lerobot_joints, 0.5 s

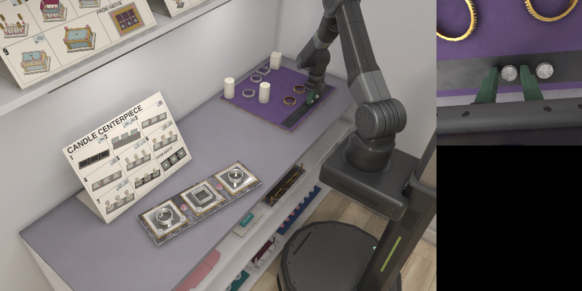R joints 33 60 87 0 33 -33, 448 -329 26, 0 0 -100, 1 -100 0, 31. Torso joints 537. Base. Camera -157 1075 1107, 47 -56 -68, -77 -64 -1
{"j1.pos": 32.9, "j2.pos": 59.5, "j3.pos": 87.0, "j4.pos": 0.0, "j5.pos": 33.4, "j6.pos": -33.5, "grip.pos": 28, "t1.pos": 536.6, "forward.pos": 0.0, "left.pos": 0.0, "turn_left.pos": 0.0}

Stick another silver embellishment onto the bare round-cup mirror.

{"j1.pos": 33.0, "j2.pos": 59.5, "j3.pos": 86.9, "j4.pos": 0.0, "j5.pos": 33.5, "j6.pos": -33.5, "grip.pos": 9, "t1.pos": 536.6, "forward.pos": 0.0, "left.pos": 0.1, "turn_left.pos": 0.0}
